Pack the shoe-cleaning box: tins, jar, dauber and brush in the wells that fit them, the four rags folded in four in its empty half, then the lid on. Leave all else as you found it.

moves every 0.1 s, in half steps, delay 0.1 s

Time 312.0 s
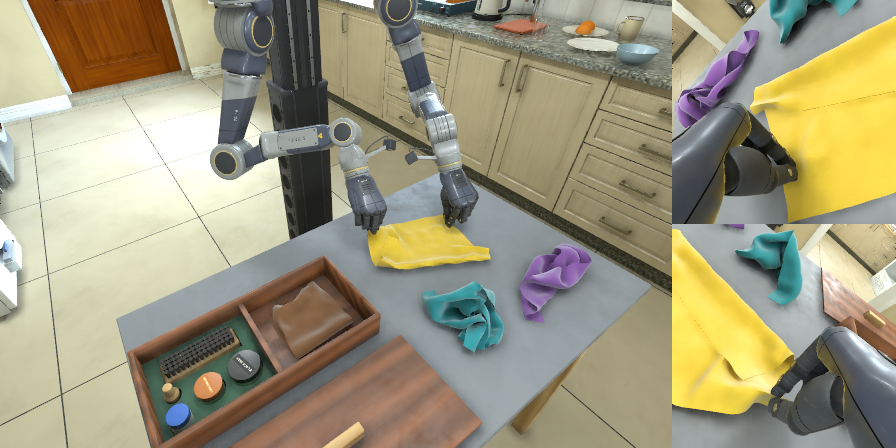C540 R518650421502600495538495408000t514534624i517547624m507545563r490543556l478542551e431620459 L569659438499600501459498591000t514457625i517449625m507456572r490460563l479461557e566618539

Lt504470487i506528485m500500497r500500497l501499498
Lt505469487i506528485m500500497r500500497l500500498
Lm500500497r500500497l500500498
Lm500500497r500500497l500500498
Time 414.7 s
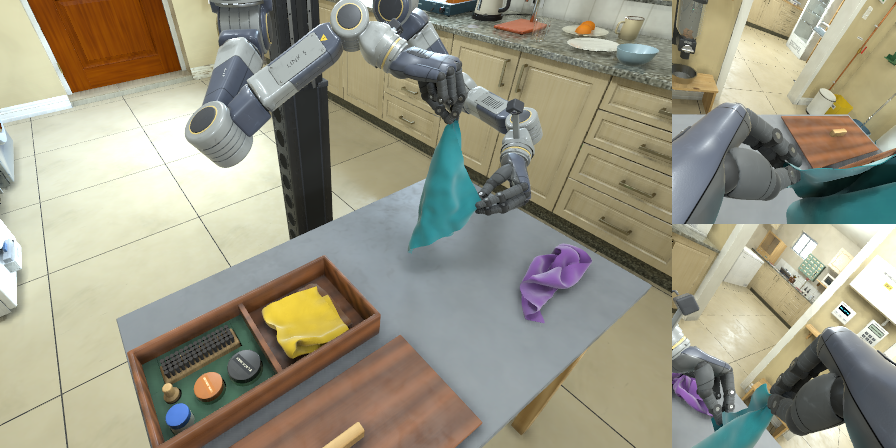C540 R550573411541589479580454461000t516537623i518548625m505543623r490543556l478542551e443576406 L571615400418547468464501593000t517460625i525449626m507452626r490457556l478458551e588602516

R501512534503476503500 L524482509506524481500
R503512535502476506500 L522480509504522480500
R504512537503476508500 L521478512501524478500
R506512542501476508500 L519476513499526477500
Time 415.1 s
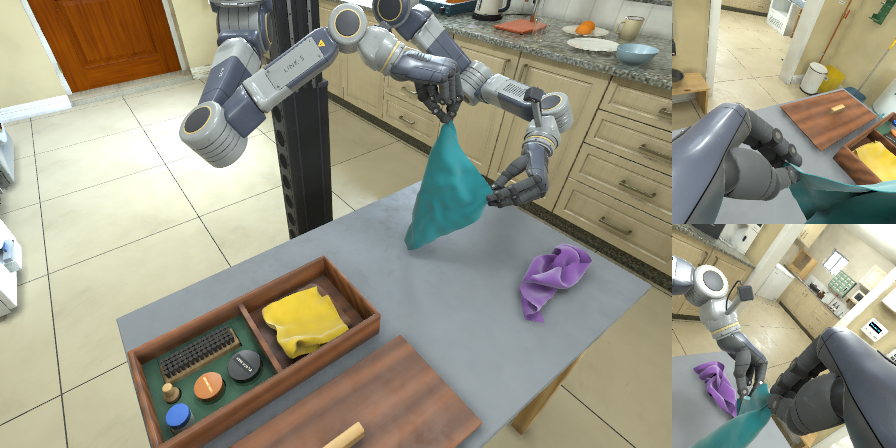C540 R550575418540591487586458473000t516537623i518548625m505542623r490543556l478542551e442577406 L576612402420558482479501598000t517460625i525449626m507452626r490457556l478458551e592595511

R506512544501474508500 L520474514496526476500
R509510546501474508500 L518472515494526475500e521456480
R509510546501476508500 L518474515495526474500
R508510544501476508500 L518474515496526476500
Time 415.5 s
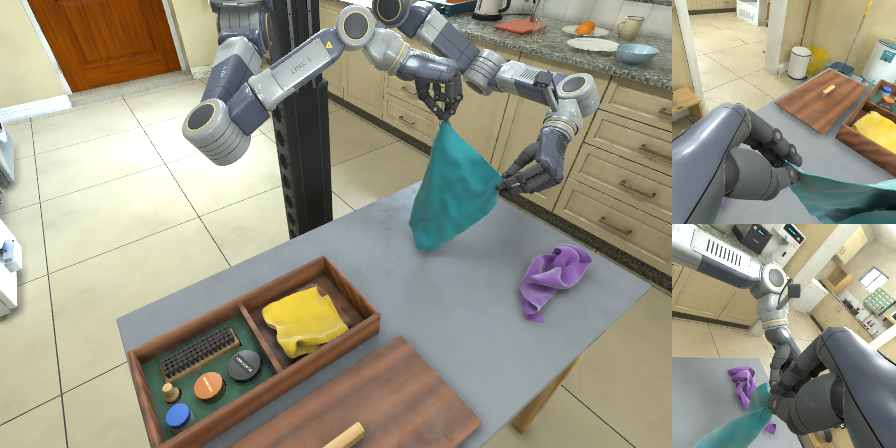C540 R552578427536593495593464490000t516537623i518548625m505542623r490543556l478542551e444575406 L581607405430571496500506600000t517460625i525449626m507452626r490457556l478458551e597586507

R506510544500474506500e518490496 L516474516496526476500
R507510546502474506500e518490496 L516474516496524476500
R509512546501476508500 L514474516496524476500
R512512542501476508500 L510476518494526477500
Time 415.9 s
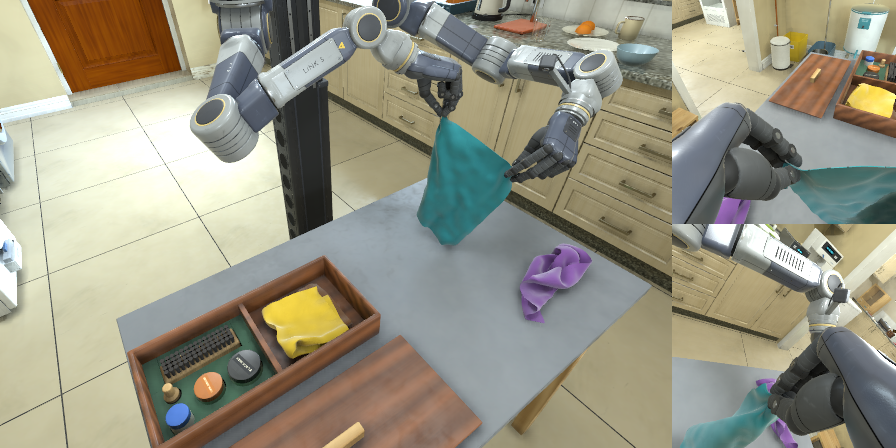C540 R554581437531595502595469508000t516537623i518548625m505542623r490543556l478542551e448573405 L586602408445583506520507598000t517459625i525449626m507452626r490457556l478458551e600577503

R514512542498474507500 L509478520489526479500
R516512541498474507500 L507478521483524480500
R517512539498476507500 L506478523483522480500
R517512539497476505500 L504480524483524480500
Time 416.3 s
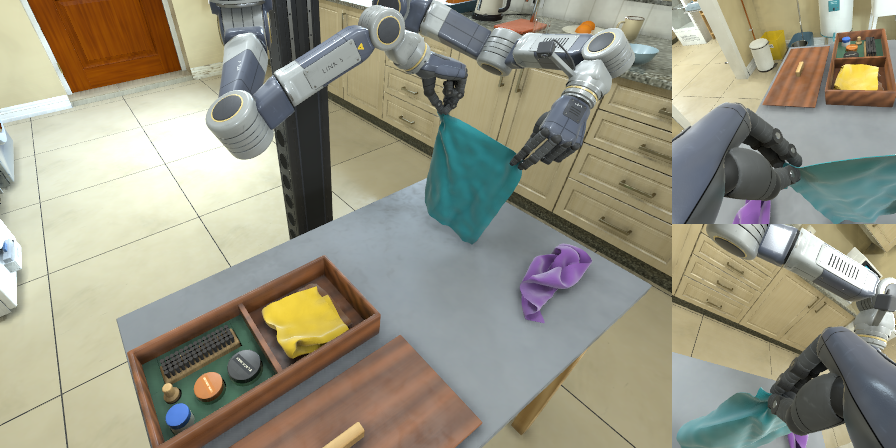C540 R558584447523597507593476529000t516537623i518548625m505541622r490543556l478542551e459571405 L589597413463593507542510590000t517459625i525449626m507452626r490457556l478458551e602573504

R517512539497476505500 L501480523483524480500
R517514539496476508500 L501480523483524482500e509490514
R517512539496476508500 L504480524483524482500
R517512539497478505500 L504480524483524482500
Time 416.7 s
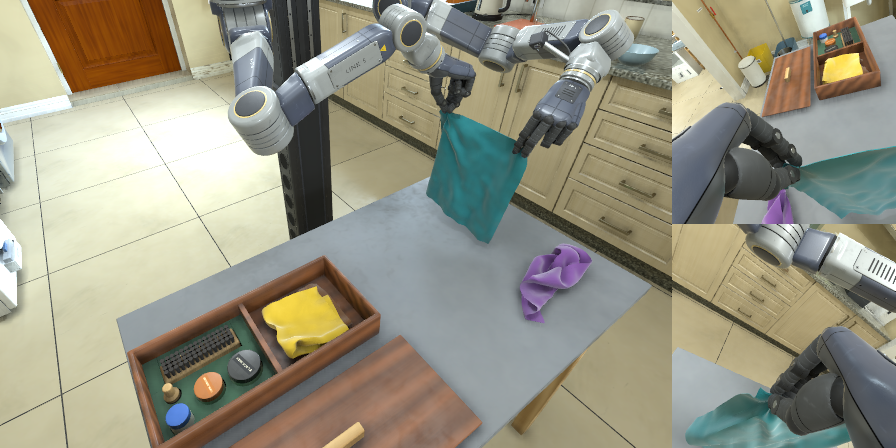C540 R562588456516598508587482547000t516537623i518548625m505541622r490543556l478542551e468570407 L591593418478598499560514579000t517459625i525449626m507452626r490457556l478458551e604572508

R517512539497476505500e542492511 L504480524483524480500
R513510532497480505500 L502484518486520484500
R504504518m500497498
hold
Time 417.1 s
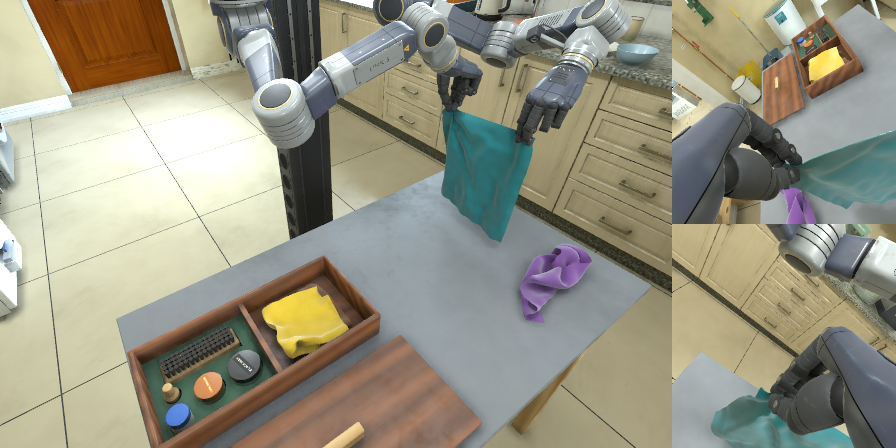C540 R565590463511599508579486559000t516537623i518549625m505538620r490543556l478542551e475569408 L592590421489599491573514567000t517459625i525449626m507452626r490457556l478458551e605571511

L496498499500500500500
hold
hold
L497498503
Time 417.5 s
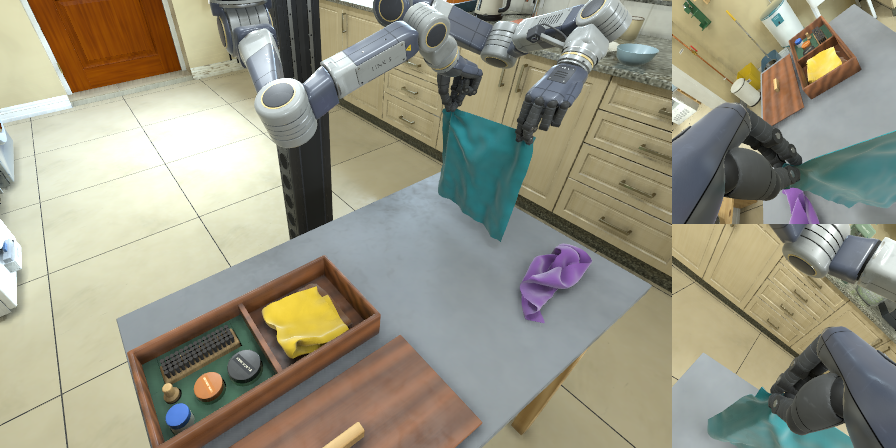C540 R565590463511599508579486560000t516538623i518549625m505538620r490543556l478542551e475569409 L592590421490599491573514567000t517459625i525449626m507452626r490457556l478458551e605571511

hold
L494498502
hold
hold
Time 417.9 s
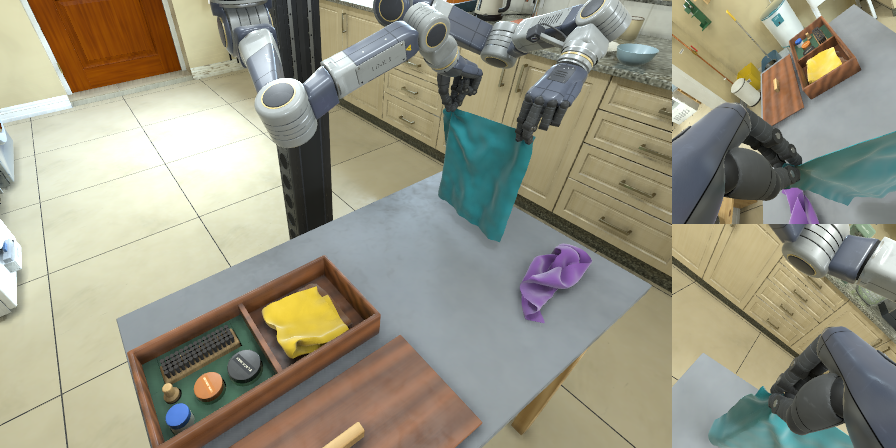C540 R565590463511599508579486560000t516538623i518549625m505538620r490543556l478542551e475569409 L592590422490599491573514567000t517459625i525449626m507452626r490457556l478458551e605571511

hold
hold
hold
hold
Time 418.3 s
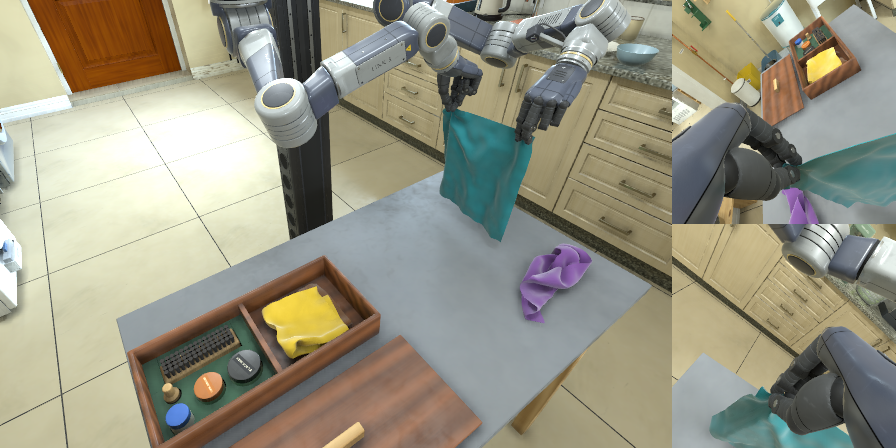C540 R565590463511599508579486560000t516538623i518549625m505538620r490543556l478542551e475569409 L592590422490599491573514567000t517459625i525449626m507452626r490457556l478458551e605571511

hold
hold
hold
hold
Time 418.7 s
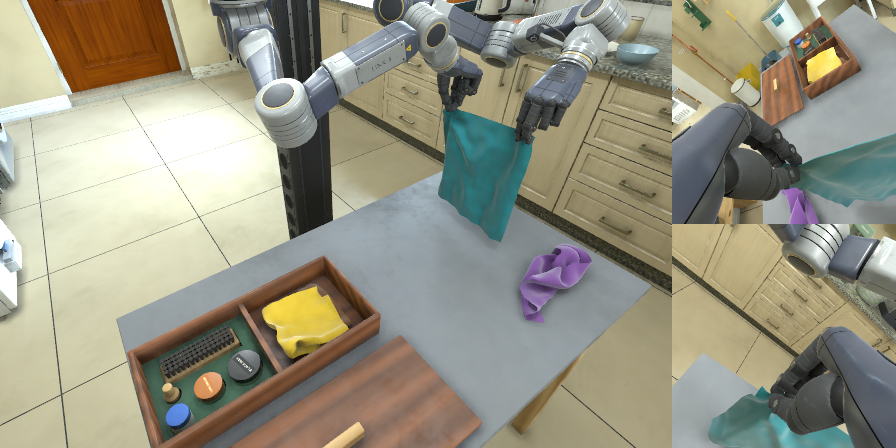C540 R565590463511599508579486560000t516538623i518549625m505538620r490543556l478542551e475569409 L592590422490599491573514567000t517459625i525449626m507452626r490457556l478458551e605571511

hold
hold
hold
hold
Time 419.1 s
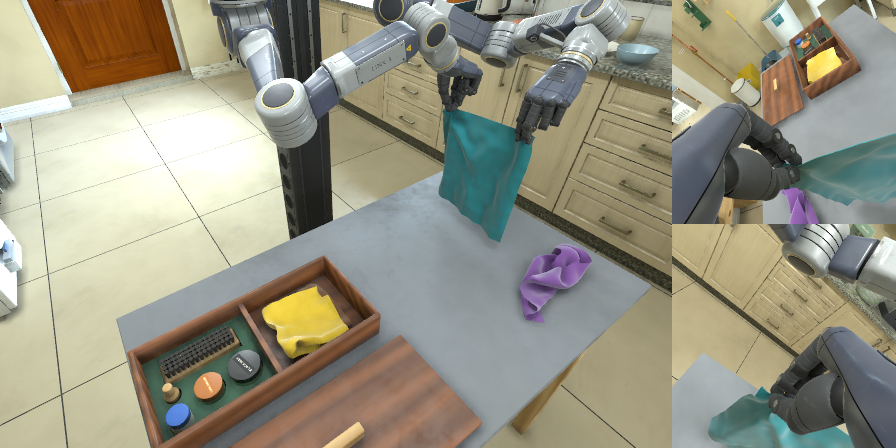C540 R565590463511599508579486560000t516538623i518549625m505538620r490543556l478542551e475569409 L592590422490599491573514567000t517459625i525449626m507452626r490457556l478458551e605571511

hold
hold
R496508501 L498508501
R496518499 L496516499
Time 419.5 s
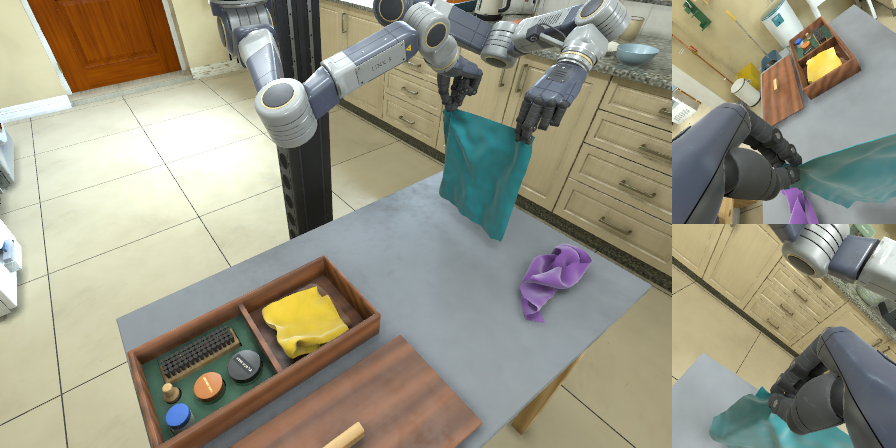C540 R565590463511599508579486560000t516538623i518549625m505538620r490543556l478542551e475569409 L592590422490599491573514567000t517459625i525449626m507452626r490457556l478458551e605572511

R496520499 L496520499
R496520501 L496520499
R494520500 L494522500
R491522497 L491522497
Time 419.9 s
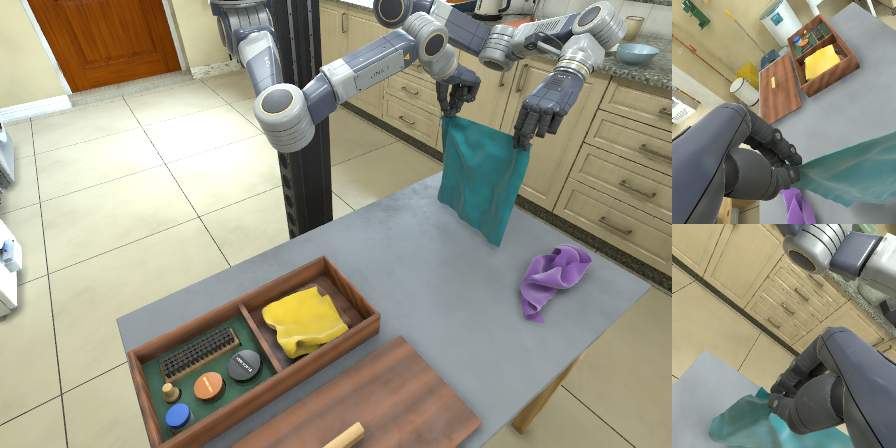C540 R565595463511599508579486559000t516538623i518549625m505538620r490543556l478542551e474572409 L592594421490599491573514567000t517459625i525449626m507452626r490457556l478458551e605574511

R487526494499500503500 L485526494501500497500
R482530491497500505500 L480530490503500497500e495504491
R477532489496500506500 L477532487504500494500
R475534487495498504500 L472532486504500494500
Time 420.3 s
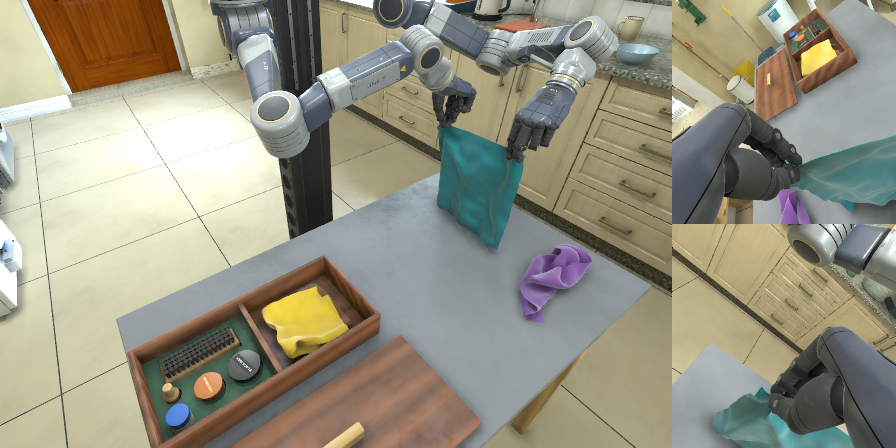C540 R563601461509599507579488560000t516538623i518549625m505538620r490543556l478542551e471575409 L590600420491599492573512567000t517459625i525449626m507452626r490457556l478458551e603576511

R471534484e469514496 L470532485
R467534484 L467534484
R466532482 L466532480
R466532480 L464532481
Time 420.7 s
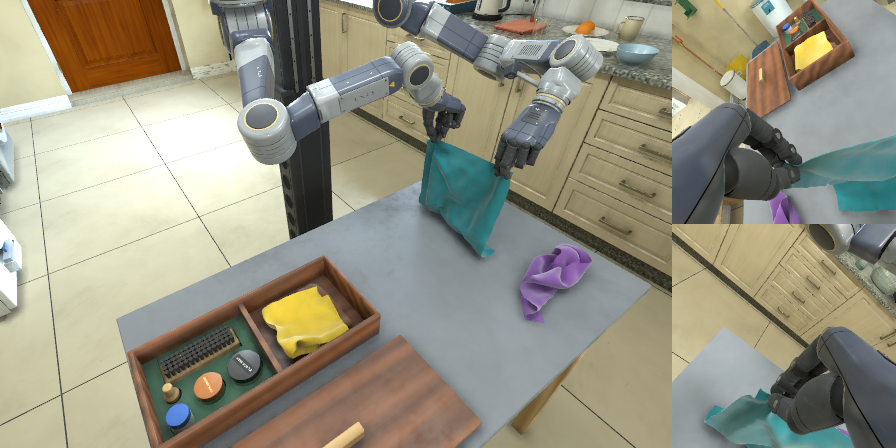C540 R557609458508600505579491560000t516538623i518549625m505538620r490543556l478542551e465578409 L584608416493600494574509567000t517459625i525449626m507452626r490457556l478458551e601579508

R464532481 L464532481
R464534481 L464534481
R464534481 L464534481e488508483
R464534481499500503500 L464532481
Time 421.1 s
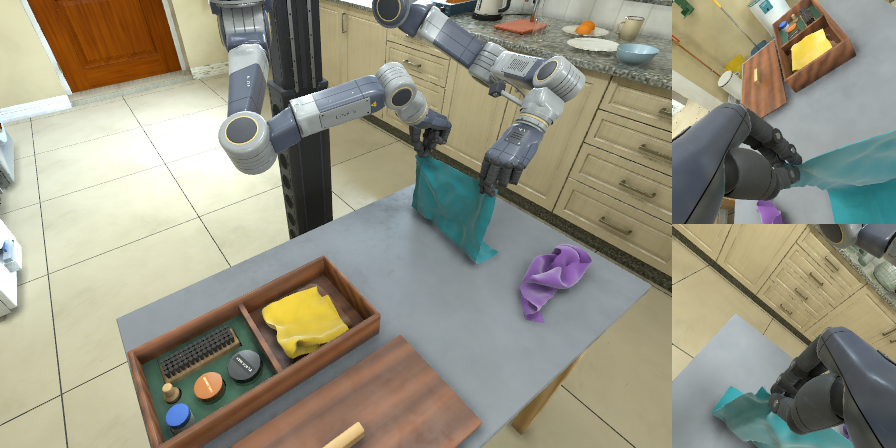C540 R549616453508600505579490560000t516538623i518549625m505538620r490543556l478542551e455584410 L576616411493600494574509567000t517459625i525449626m507452626r490457556l478458551e598583504

R463532479e456512506 L463530479
R461532477e453514510 L461530477
R458530476e451516512 L459530478
R458532476e452516514 L459532478
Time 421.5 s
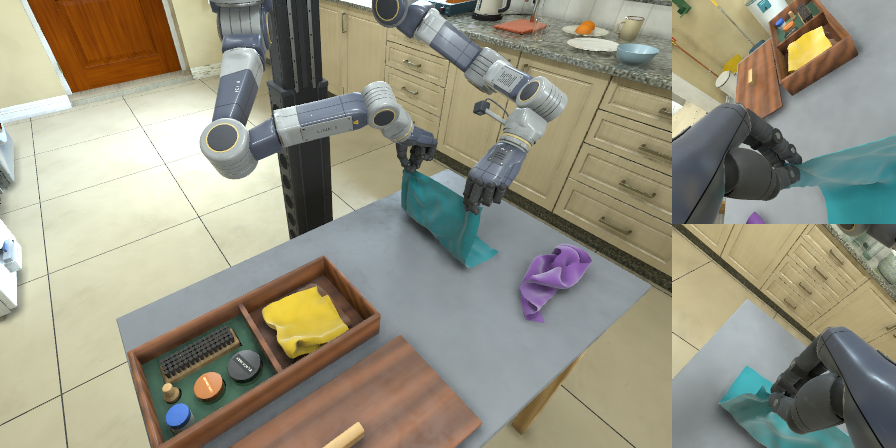C540 R540625447507600505579491560000t516539623i518550625m505538620r490543556l478542551e442589413 L567624405493600494574509567000t517459625i525449626m507452626r490457556l478458551e594585499

R460532475e455516517 L458530476
R461530477e455514517 L459530478
R461528477e458512519 L461528477
R461528479e460510518 L461526477
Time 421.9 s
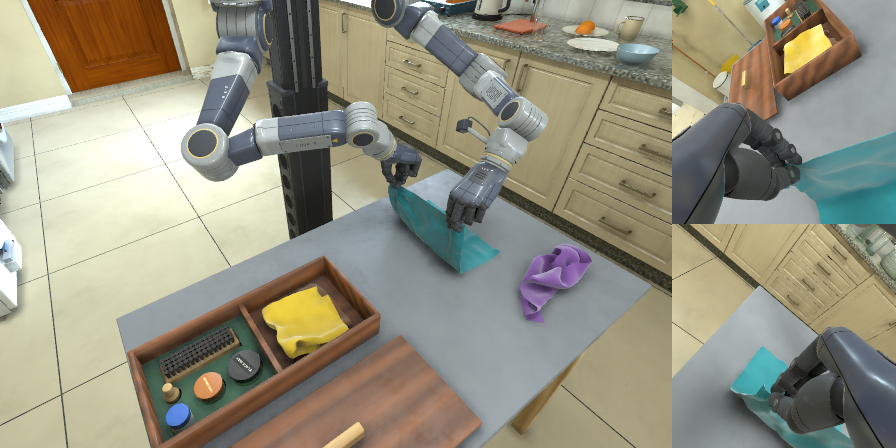C540 R532631442507600505579491560000t516539623i518550625m505538620r490543556l478542551e434592416 L559630400493600494574509567000t517459625i525449626m507452626r490457556l478458551e590587495

R463524479e463506515 L463522479
R464520481e467506515 L465518482
R466516482e469504515 L466514482
R468514481e471502514 L466514482
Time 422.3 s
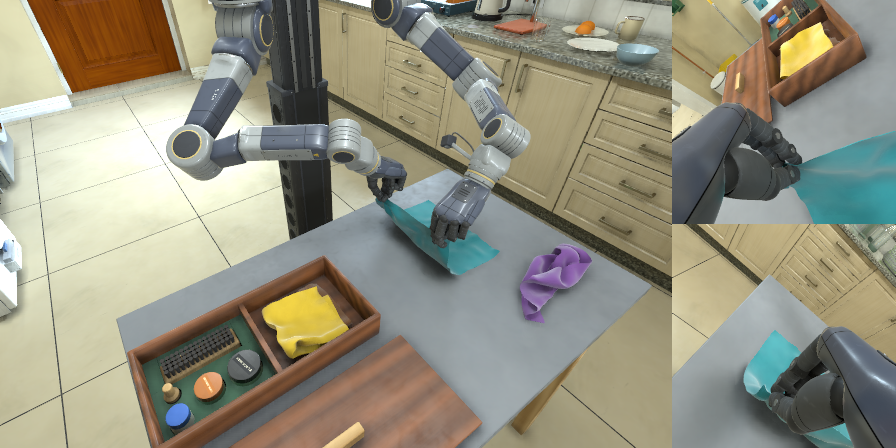C540 R523637437507600505579491560000t516539623i518550625m505538620r490543556l478542551e423594421 L550636395493600494574509567000t517459625i525449626m507452626r490457556l478458551e584588489

R468512481e473502513 L468512481
R466512482e475502515 L469512483
R466514482e475500515 L469512483
R471512484e479500511 L470510485
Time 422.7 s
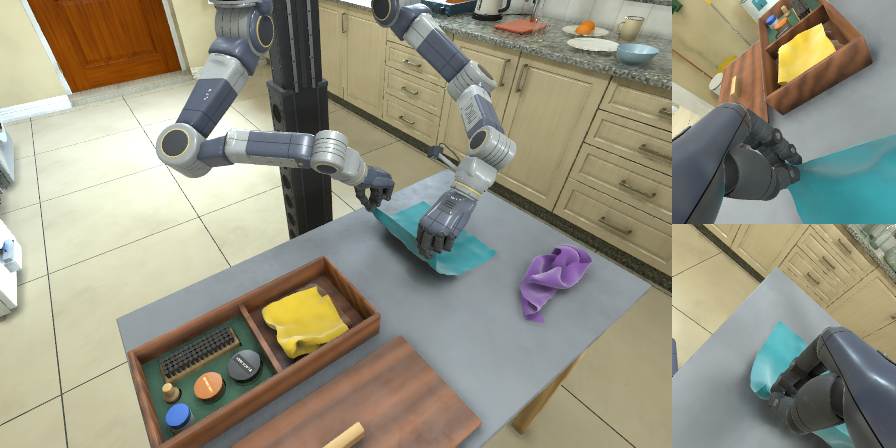C540 R517640432507600505579492560000t516539623i518550625m505538620r490543556l478542551e419594423 L544639391493600494574509567000t517459625i525449626m507452626r490457556l478458551e581588485

R482508491e489500506 L480506492
R495502497500500500500e498500501
Re502500499
R501498504 L501498504
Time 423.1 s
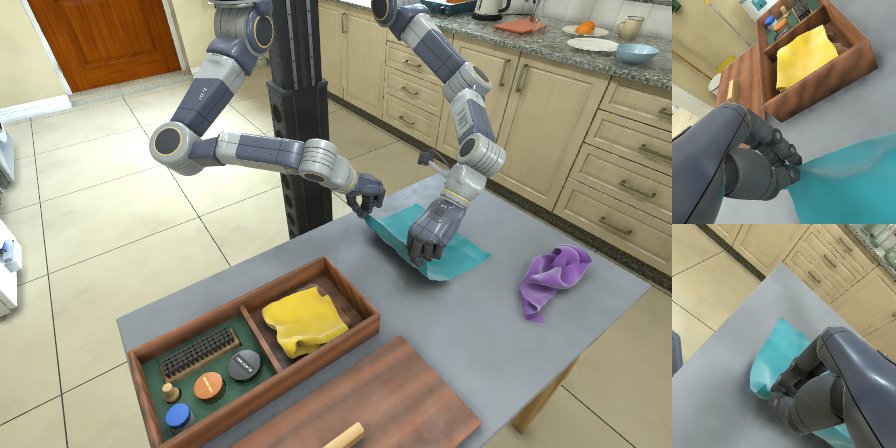C540 R513642430507600505579491560000t516539623i518550625m505538620r490543556l478542551e415594425 L539641388493600494574509567000t517459625i525449626m507452626r490457556l478458551e578587482

hold
hold
hold
hold
hold
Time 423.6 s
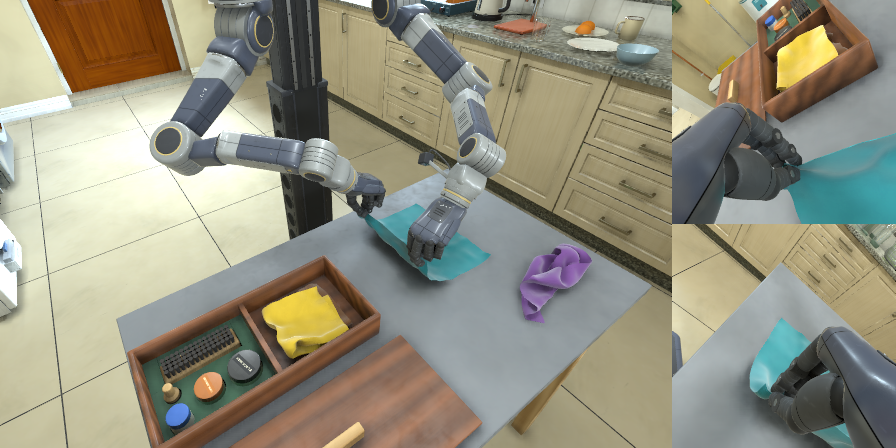C540 R513642430507600505579491560000t516539623i518550625m505538620r490543556l478542551e415594425 L539641388493600494574509567000t517459625i525449626m507452626r490457556l478458551e578587482

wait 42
Rt501517493
R501498504 L501498504
R516490509498502501500 L514490510498502501500
R534480518499504503500 L529480518497506503500
R542476524497504503500 L539474523496506506500
R544476523497504503500 L542476524496506506500
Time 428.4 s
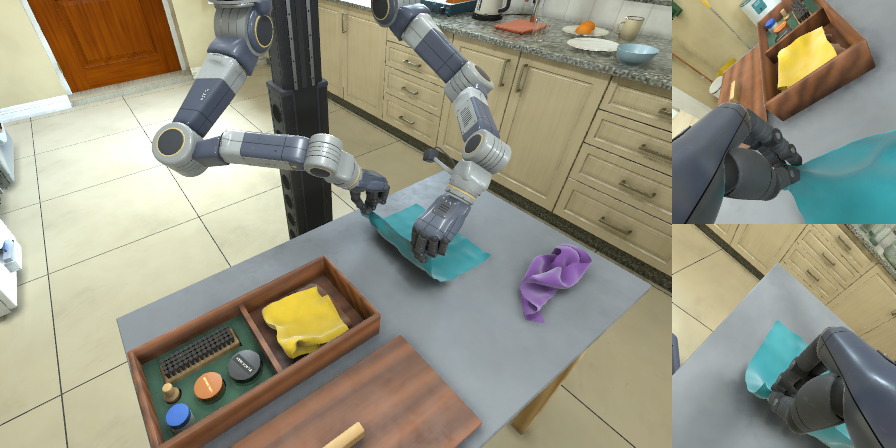C540 R516640432506600505580492559000t516539623i518550625m505538620r490543556l478542551e418594423 L542639390492599493575510565000t517459625i525449626m507452626r490457556l478458551e580588484

R542478524497504503500e544484468 L542480524496504506500
R542482524496502506500 L542482524494502506500
R542486524496500506500 L542486524494502508500
R540492525495500504500 L541492522494500508500
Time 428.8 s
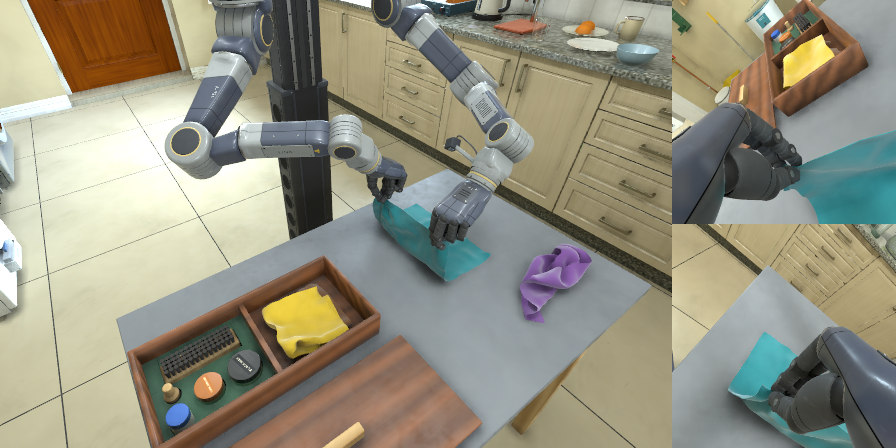C540 R526635436503600502582497557000t516539623i518550625m505538620r490543556l478542551e428591417 L552635394488599489576517563000t517459625i525449626m507452626r490457556l478458551e585589491

R537496521497500503500 L539498523496500506500
R534502520497500503500 L535502522497500505500e512502517
R534506518497500503500 L532506519497500505500
R532508519497500503500 L532508519495500504500
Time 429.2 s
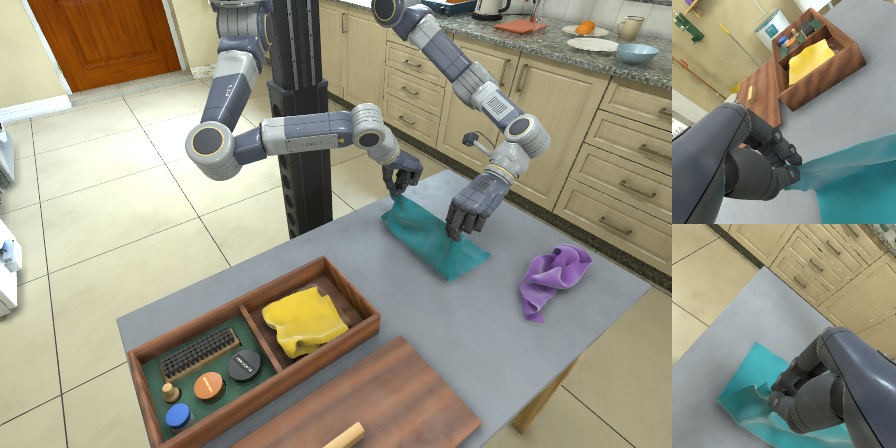C540 R535635441499600499582502558000t516539623i518551625m505538620r490543556l478542551e442589413 L561634399482597485575523562000t517459625i525449626m507452626r490457556l478458551e588592497

R530510519497500503500 L530510519495500504500
R529512518497500503500 L529512518497500505500
R527514516497500503500 L527516516497500505500
R526518514 L527518516497500503500
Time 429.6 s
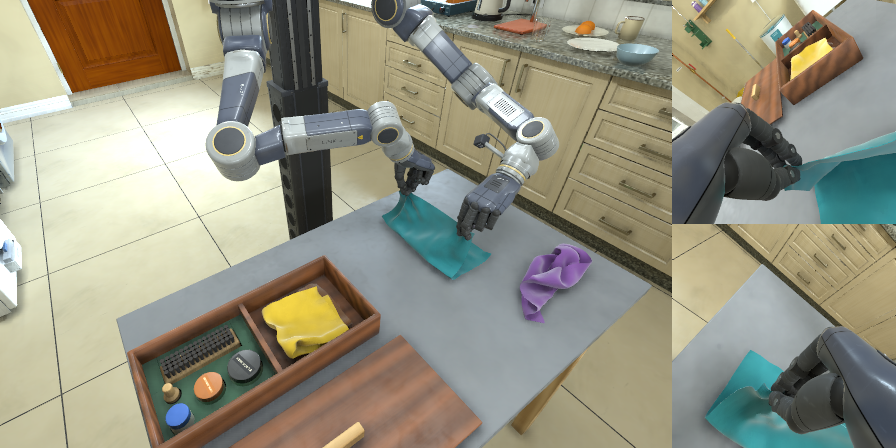C540 R542637445495600497582506558000t516540623i518551626m505538620r490543556l478542551e451589412 L568637403478596482574528561000t517459625i525449626m507452626r490457556l478458551e588594501

R524520515499500503500e536496500 L525520517497500503500
R524520515497500503500 L524520515495500504500
R524522515497500503500 L524522515496500506500
R522524516497500503500 L522524516497500505500
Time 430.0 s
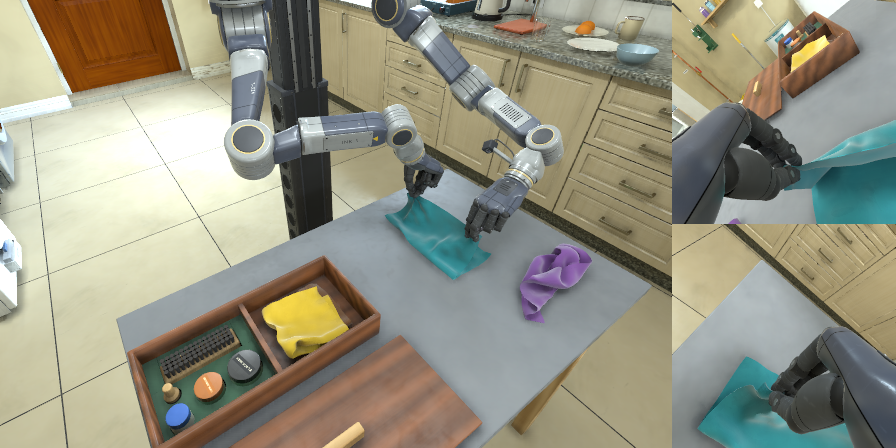C540 R547641447493600495581508557000t516540623i518551626m505538620r490543556l478542551e457589413 L573641405476595480573532560000t517459625i525449626m507452626r490457556l478458551e588596503

R520526514497500503500 L520524514497500503500
R519526513497500503500 L519526513497500503500
R517528513497500503500 L517528513497500503500
R517528513 L515528514497500503500
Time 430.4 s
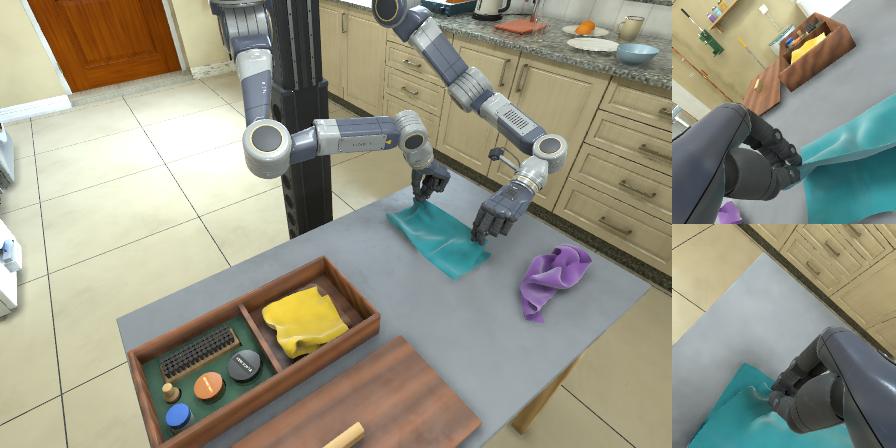C540 R552647450490599493581512557000t517540623i518551626m505538620r490543556l478542551e464590415 L578647408472593477572536559000t517459625i525449626m507452626r490457556l478458551e587597503

R510518509498500501500 L510518509
hold
R498498501 L498498501
hold
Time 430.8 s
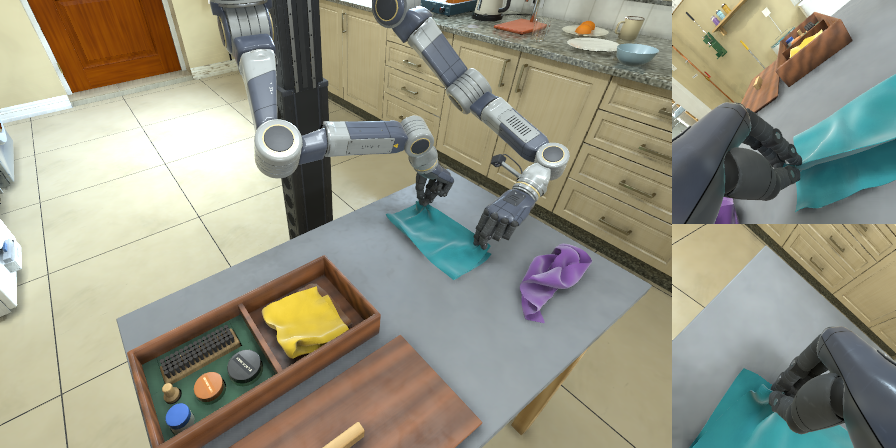C540 R555652452489599492581514557000t517540622i518551626m505538620r490543556l478542551e467591416 L581651410471592476571538559000t517459625i525449626m507452626r490457556l478458551e586598503

hold
hold
hold
hold
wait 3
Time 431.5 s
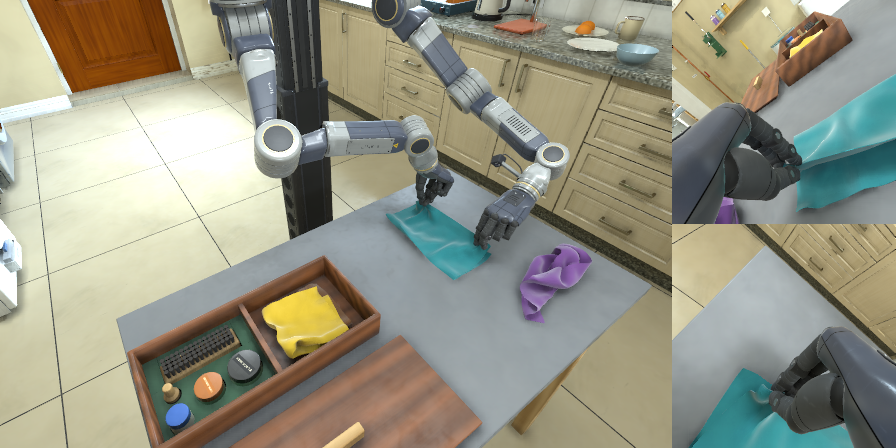C540 R555651452489599492581514557000t517540622i518551626m505538620r490543556l478542551e467591416 L581651410471593476571538559000t517459625i525449626m507452626r490457556l478458551e586598503

hold
hold
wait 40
R499508503 L499506504
R501516502 L502512506
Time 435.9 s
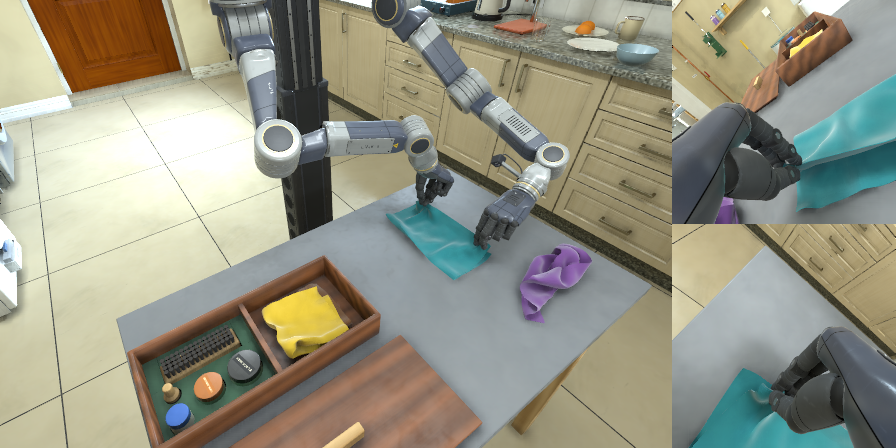C540 R555652452489599492581514557000t517540622i518551626m505538620r490543556l478542551e467591417 L581652410471593476571538559000t517459625i525449626m507452626r490457556l478458551e586598503

R501518504 L501516504
R502516506 L501516504
R503516503 L501516504
R503514503 L501514504
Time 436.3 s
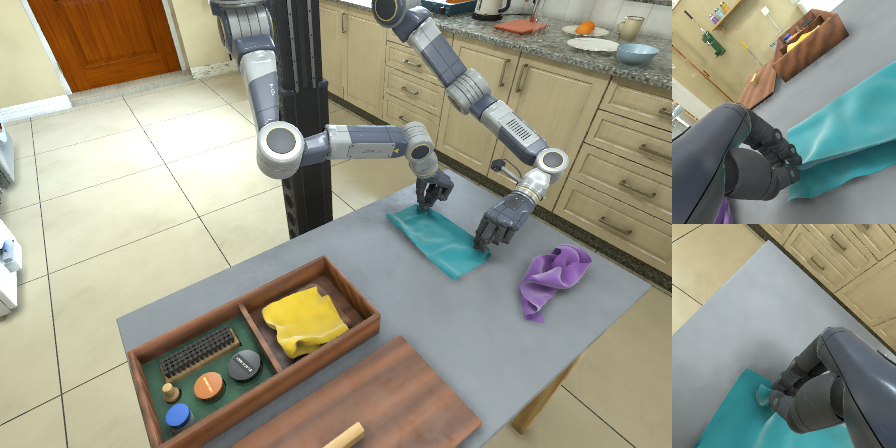C540 R556656453489599492581514557000t517540622i518551626m505538620r490543556l478542551e468592418 L582655410471593476571538559000t517459625i525449626m507452626r490457556l478458551e585598501

R499508503 L501506504
hold
R498500501
hold
hold
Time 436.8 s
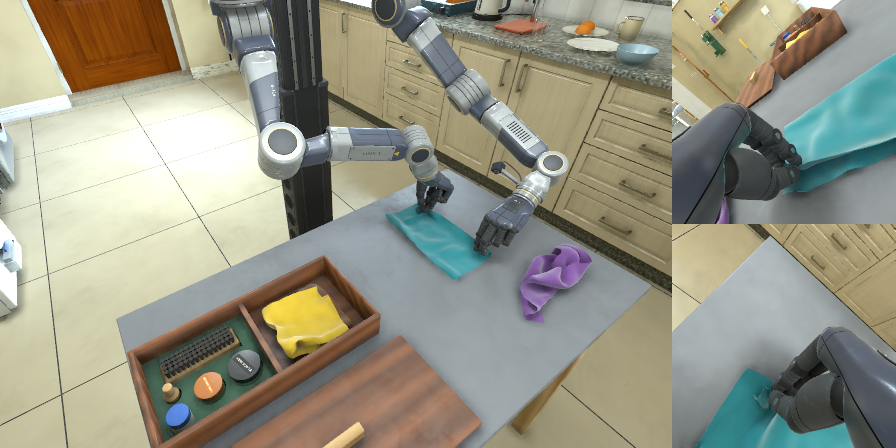C540 R556658453489599492581514557000t517540622i518551626m505538620r490543556l478542551e469593419 L582657411471593476571538559000t517459625i525449626m507452626r490457556l478458551e585598500

Rt500514494i502486494m500501500 Lt500482493i497507497m499508496l500500501
Rt499504498i503493497m500510503r500498502l500499501 Lt499494497i498499499m499497498r500500503l501502502
Rt498491502i504510500m500522506r500498506l500499504 Lt498509499i500486501m500485500r500503505l500501504
Rt497485502i501516499m501524505l501498505 Lt498516500i499485500m500482500r500502508l500502505
Rt498483502i501518499m502524503 Lt498517500i499486499m499483500
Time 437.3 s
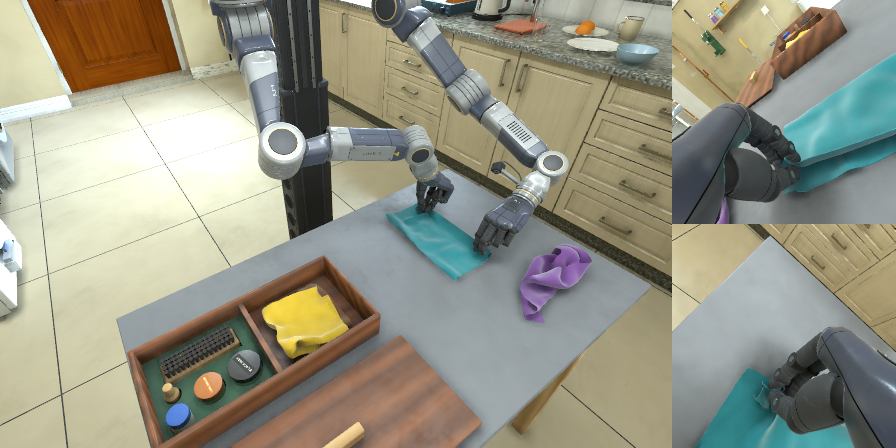C540 R556658453489599492581514557000t517539622i523553626m505547622r490541559l478541553e469593419 L582657411471593476571538559000t517459624i524444626m507447625r490458559l478460553e585598500

Rt499491501i501509500m501513501r500500502l500500502 Lt499509500i499494499m499492500r500500504l500500502
Rt500498500m500505500r500500502l500500502 Lr500500502l501500502
Ri500499500m500501500r500500502
Rt500501500r500500502l500500502 Ll501500502
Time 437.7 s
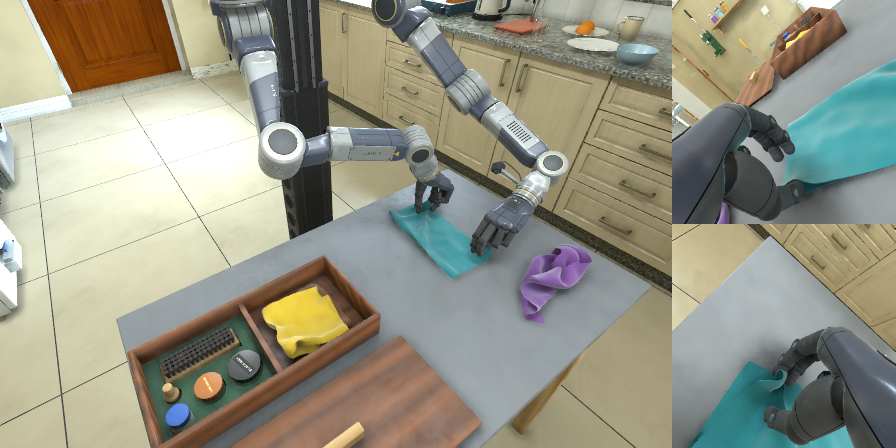C540 R556658453489599492581514557029t515525624i524569625m506569625r490540563l478540557e469593419 L582657411471593476571538559029t515475624i523431625m506431625r490459565l478461558e585598500

Rr500500502
Rr500500502l500500501 Ll500500501
Rl501499501
hold
R498492501 L499492503
R498476501e503486491 L499476503
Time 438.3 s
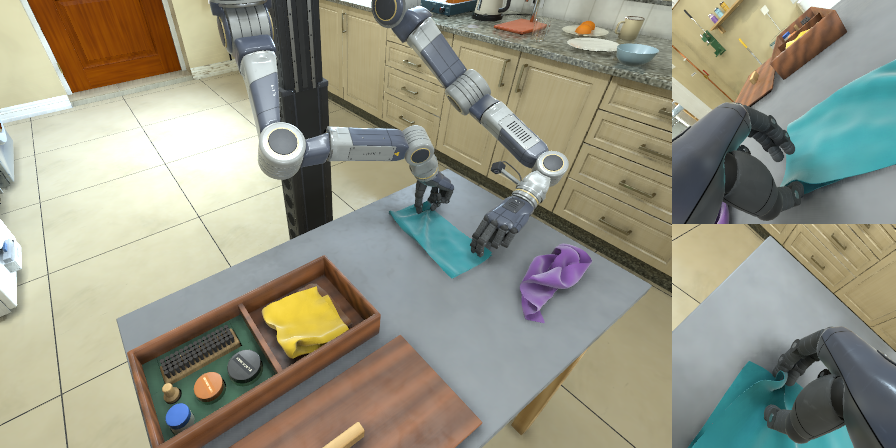C540 R556657453489599492581514557028t515525624i524568625m506569625r490540566l479539560e469593418 L582656411471593476571538559029t515475624i523431625m506431625r490459566l479461559e585598501

R498464501e504480486 L501464504e515492512
R497460503m500499500 L502462506
R496464499501506497500 L505462509501496497500
R492470494503516495500 L510464518505486496500
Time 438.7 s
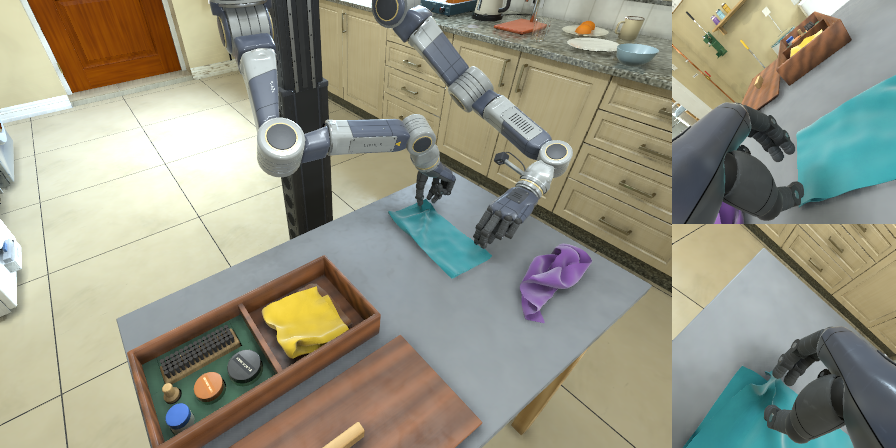C540 R556649453490599492582513556028t515525624i524568625m506568625r490540566l479539560e468590416 L584648412472593476571537560029t515475624i523431625m506431625r490459566l479461559e588597505

R489474493504522492500 L515464525507476496500
R489476493504526492500 L517464526508472493500
R489476491504526492500 L517464526508472493500
R489478491504526492500 L517464526508474493500e512502547
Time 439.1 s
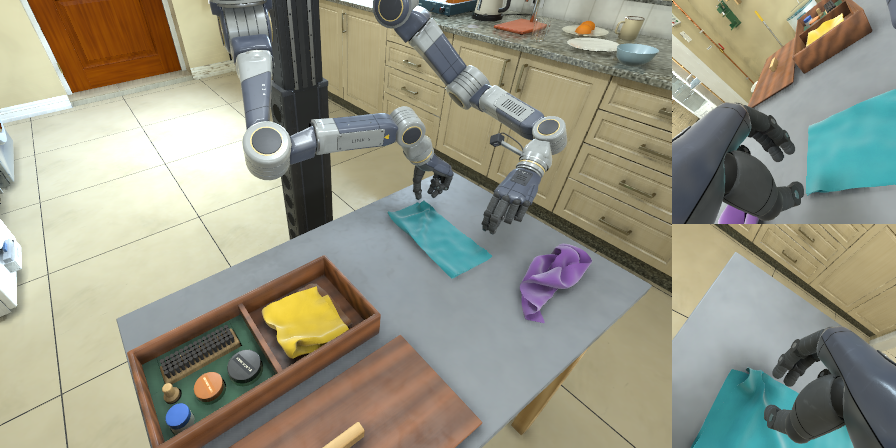C540 R554644451494600497592507540028t515525624i524568625m506568625r490540566l479539560e461592415 L588641417481595477559530575029t515475624i523431625m506431625r490459566l479461559e590601518

R489478491503526491500 L513472521506480494500e510498535
R489476491503526491500 L506484511503490497500e505496515
R490482495502520493500
R493492498 L497500499500500500500
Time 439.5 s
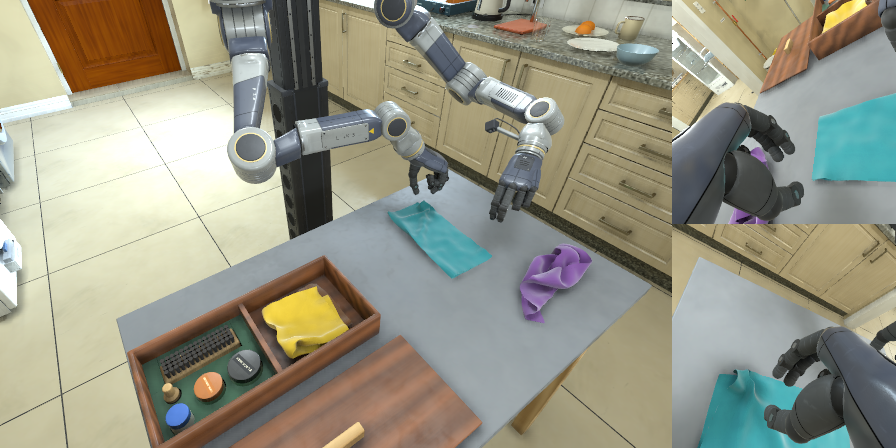C540 R552639449500600500598500522028t515525624i524568625m506568625r490540566l479539560e454595417 L590637420486597478552526581029t515475624i523431625m506431625r490459566l479461559e591600523

R498498501500502500500
hold
hold
R498502494500512500500t500492500i500508500m500508500 L506492506500488500500
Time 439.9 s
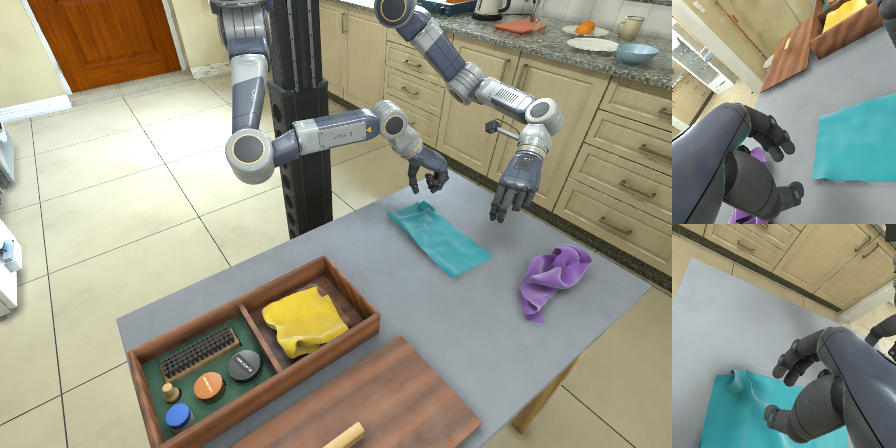C540 R553639449500600500598500521028t515525624i524568625m506568625r490540566l479539560e454595417 L590637420486597478552526581029t515475624i523431625m506431625r490459566l479461559e591600523

R501504485500526500500e498508507 L518484509500474500500
R502504482500530500500 L522482509498470501500
R502504482499530498500 L522482508498470501500
R502504482499530498500m500501500 L522484508500470500500
